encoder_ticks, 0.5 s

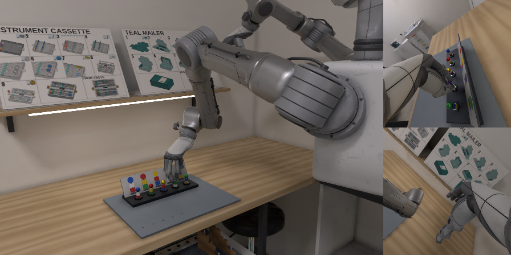R joints 102 65 -56 106 -95 97 -117, 545 -141 451, 0 0 -100, 100 0 0, 104, tips 9 -10 133, 25 112 135, 7 113 135, -11 113 131. L joints 112 13 -131 86 119 -73 170, 633 91 62, 0 0 -100, 14 -99 0, 7, tips 17 -40 134, 26 -63 135, 6 -63 134, -11 -43 68. Torso joints 746. Base. Camera -158 824 497, 67 -70 -23, -73 -69 -2
3207,2787,1410,3255,966,3149,720,104,9,-10,133,25,112,135,7,113,135,-11,113,131,3318,2200,557,3031,3399,1218,3979,7,17,-40,134,26,-63,135,6,-63,134,-11,-43,68,746,0,0,2048

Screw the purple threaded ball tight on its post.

3208,2785,1410,3253,966,3149,720,104,9,-10,133,25,112,135,7,113,135,-11,113,131,3279,2378,578,3327,2789,1315,3792,0,17,-48,132,25,-57,133,7,-61,133,-10,-44,62,746,0,0,2048
